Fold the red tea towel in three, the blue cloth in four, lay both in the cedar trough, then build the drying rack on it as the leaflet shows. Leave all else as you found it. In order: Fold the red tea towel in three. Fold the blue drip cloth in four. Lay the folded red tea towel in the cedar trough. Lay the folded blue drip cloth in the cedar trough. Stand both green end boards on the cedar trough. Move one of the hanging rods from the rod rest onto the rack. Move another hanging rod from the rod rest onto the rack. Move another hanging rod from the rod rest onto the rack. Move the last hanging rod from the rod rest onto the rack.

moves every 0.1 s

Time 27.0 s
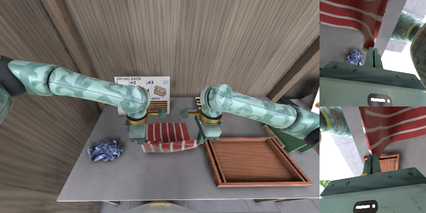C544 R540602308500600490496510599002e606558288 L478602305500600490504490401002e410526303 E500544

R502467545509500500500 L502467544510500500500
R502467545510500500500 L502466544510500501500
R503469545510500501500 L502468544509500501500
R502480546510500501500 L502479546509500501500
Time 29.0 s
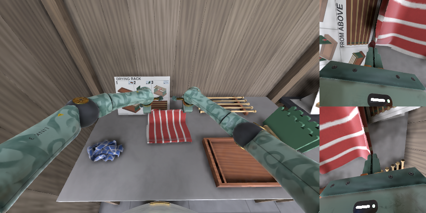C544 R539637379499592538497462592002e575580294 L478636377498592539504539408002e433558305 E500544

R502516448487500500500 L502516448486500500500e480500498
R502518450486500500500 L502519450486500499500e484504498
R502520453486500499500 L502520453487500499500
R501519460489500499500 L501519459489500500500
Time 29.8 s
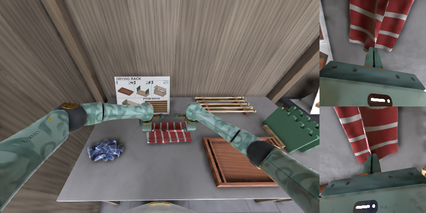C544 R540651350499599514497486599002e583588284 L479651347499599514505514401002e426563304 E500544

R501517475494500500500 L501517475494500499500
R501510483 L500510484
L500503494
hold
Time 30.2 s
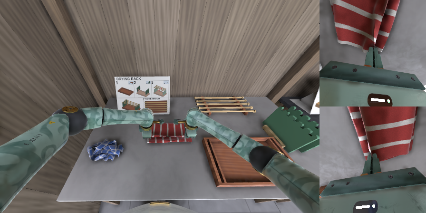C544 R541656343499600509497491600002e585591282 L479655341500600509505509400002e425566303 E500544

hold
hold
hold
R500499497500500500518 L500499497500500500518
R500499495500500500538 L500499495500500500538
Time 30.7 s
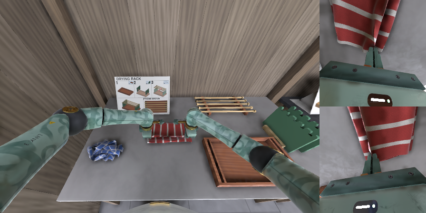C544 R541656343499600509497491600011e585591281 L479655340500600509505509400002e425566302 E500544

R500499494 L500499493
R500496493 L500496493
R500486490498500500500 L499486491498500500500
R501475488497499500500 L497476489497499500503e490482504
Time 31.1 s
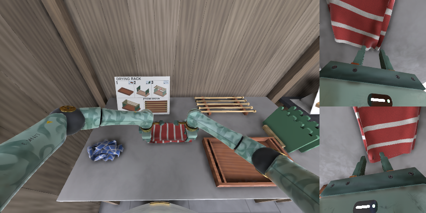C544 R541654340499600508497492600040e587591280 L479653337500600508505508400040e423564303 E500544

R500475488497500500500 L490475489497494500500
R500481488 L481481490498487500504
R499486488498500500500 L475488491499483499500
R499488489 L472491492499481499504
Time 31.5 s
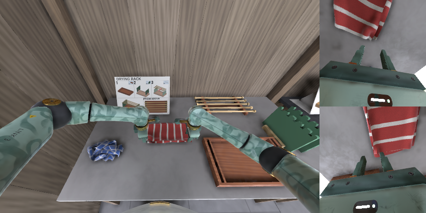C544 R541646335499600505497495600040e591588280 L472646334499600505520505402047e415558303 E500544

R499490489 L472492492499480500500
R499490488499501500500 L472492493499480500503
R499490488 L472492492499481499500
R499490488 L471492492499481499504
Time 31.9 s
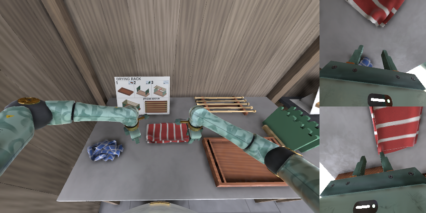C544 R540642330499600504497496600040e594587279 L461643330499600504547504412054e404554299 E500544

R499490488499500500500 L472492492500480500500
R500490488 L472492493500480500504
R499490489498501500500 L472492492499481500500
R499490489 L472492492499481499503
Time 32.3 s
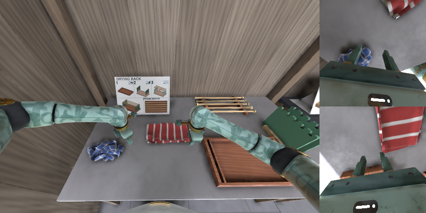C544 R540638326499600503498497600040e596586279 L449640327499600503570503428062e394551295 E500544

R499490489 L472493492499481499500
R499490488 L472493492499481500504
R499490488499500500500 L472492492499480500500
R499490488 L472492493500480500504e481490485
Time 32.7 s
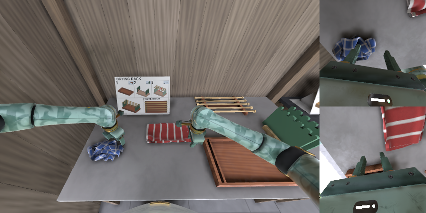C544 R539634321499600502498498600040e599584278 L437637324499600501587502451069e385548288 E500544

R499490489499501499500 L472492493500481500500
R499490488 L472492492499481500503
R499489489499500500500 L472492492499481499500
R499490488 L472492492500481499504
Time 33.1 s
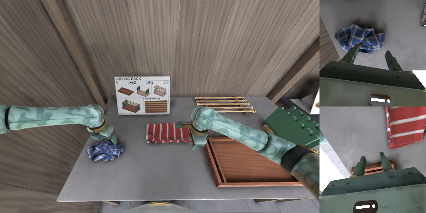C544 R539630316500600501499499600040e601582279 L426634321499600500597501477076e377545280 E500544

R499490489499501500500 L472492493500481500500
R500491489 L474493493499482500500
R500493493499500500500 L484495495499488500500
hold
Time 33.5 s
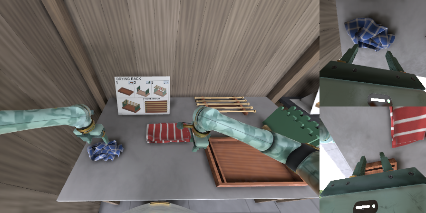C544 R539627312500600500500500600040e603580279 L416632319500600500600500501080e371543273 E500544

hold
hold
hold
L503502498500508500496
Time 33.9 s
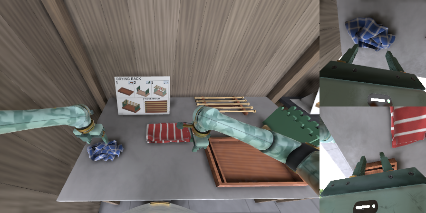C544 R539627312500600500500500600040e603580279 L416632319500600500600500501080e371543273 E500544

L507505498500516500492
L509506497500520500500
L509505497500519500496
L508505497500519500500
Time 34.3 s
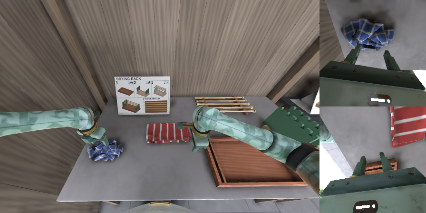C544 R539627312500600500500500600040e603580279 L419634318500600500597500476068e372545275 E500544

L509506497500520500496
L509506497500520500500
L509506497500519500496
L509506497500519500500e505501506
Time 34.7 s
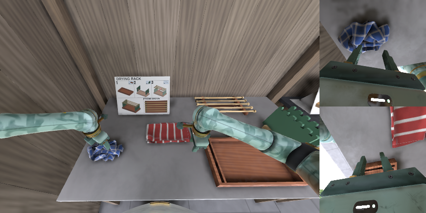C544 R539627312500600500500500600040e603580279 L423637317500600500587500450060e374547277 E500544

L509506497500519500496
L508505498500519500500
L508506497500519500496
L509505497500520500500
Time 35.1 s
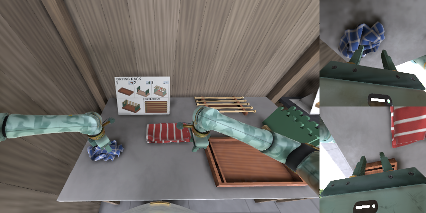C544 R539627312500600500500500600040e602580279 L426640316500600500569501428052e376548279 E500544

L509505497500520500496
L509506497500519500500
L509506497500519500497
L508506497500519500500
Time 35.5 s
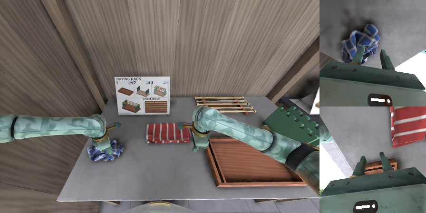C544 R539627312500600500500500600040e602580279 L430643315500600500546500411045e378550281 E500544

L508506497500519500496
L508506497500519500500
L509506497500519500496
L508506498500519500500
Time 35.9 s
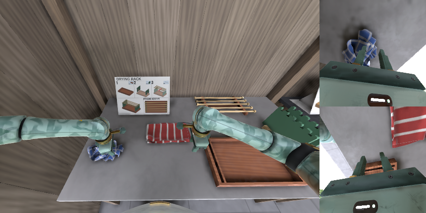C544 R539627312500600500500500600040e602580279 L433646313500600500520500402037e380553283 E500544

L507509498500519500500
L506520498500513500500
L505531498500507500500
L503534498
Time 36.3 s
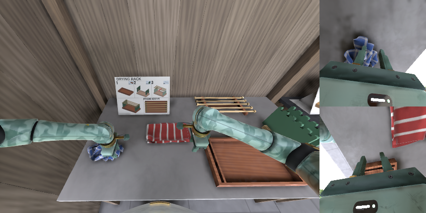C544 R539627312500600500500500600040e602580279 L436655313500600500501500400037e384558285 E500544

L501530499500501500500
L500518499e507509503
hold
L500499500
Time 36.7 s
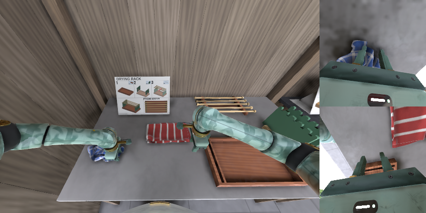C544 R539627312500600500500500600040e602580279 L436663312500600500500500400037e387562286 E500544

L500499500500500500463
L500499500
hold
hold
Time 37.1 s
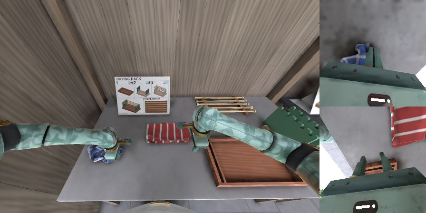C544 R539627312500600500500500600040e602580279 L436663313500600500500500400002e387562286 E500544

hold
hold
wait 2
R502496497500501504500 L501476501
R504493495500501508497 L501453502
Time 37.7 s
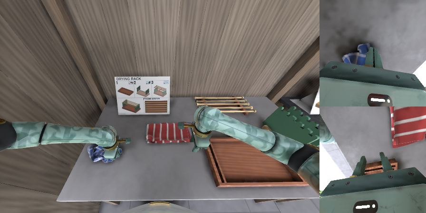C544 R539626311496600500500500600040e604580278 L437657313500600500500500400002e386560285 E500544

R506491493500501510500 L502441502
R506492493500501510500 L502442500
R506492494500501510500 L502442501
R505492494500501510500 L502442502
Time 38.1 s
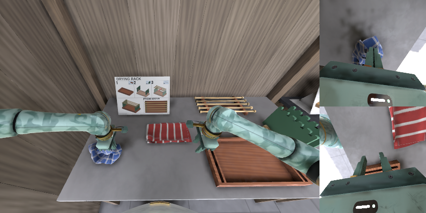C544 R542623309482598500501500600037e611579271 L437633314500600501500501400002e380548284 E500544

R505491494500501510500 L502441502
R505491493500501510497 L503442501499499500500e495467496
R505491493500501510497 L504442501e498467497
R504491493500500510500 L506442501e499468497
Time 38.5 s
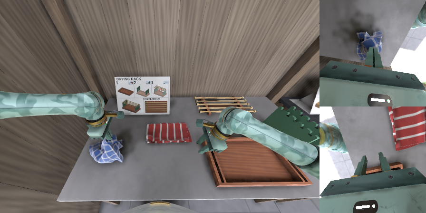C544 R544620306468595501503500600034e617577263 L438610314500600500501500400002e378535282 E500544

R502490492500500510500 L510442500e503469499
R499489492501501510500 L515443499e509468503
R491490492501502511500 L521445498e514467506
R483491492500502513500 L526447497500500500500
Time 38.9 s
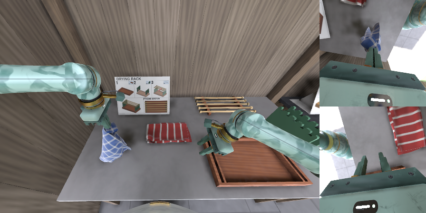C544 R541616303454589502504500600034e621575256 L445588314500600500501500400002e380522282 E500544

R477493495500501515500 L531450496
R473496497501501515500 L535454495
R472498499501502515500 L538457495
R472498500501502515500e489521491 L541458494
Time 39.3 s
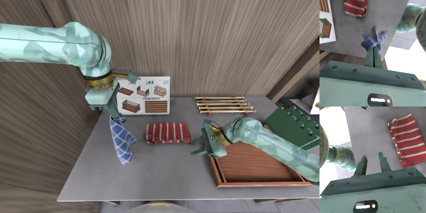C544 R531615302436577504506500600034e620580253 L460569312500600500501500400002e391508286 E500544

R473498500501502515500 L541460494
R473498499501502515500 L541460494
R473498499501502515500 L541460494
R474498500501501514500 L539463494
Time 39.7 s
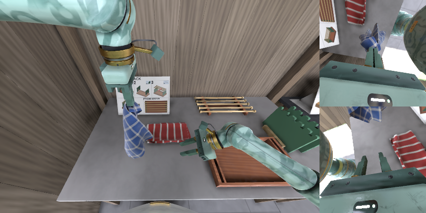C544 R519615302422562506508501600034e614588249 L477553310499600500501500400002e406495288 E500544

R484498500501501509500 L525476495
R494498500501501504500 L509490498
hold
hold
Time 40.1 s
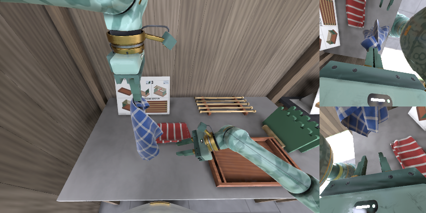C544 R516614302418557507509500600034e612592247 L481549309500600500500500400002e412491288 E500544

hold
hold
hold
R500500499
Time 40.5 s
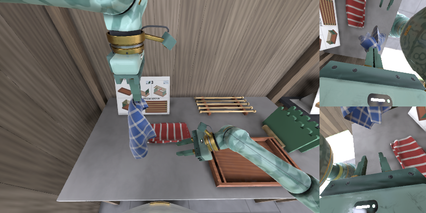C544 R516615302418557507509500600034e612592247 L481549309500600500500500400002e412491288 E500544

hold
hold
hold
hold
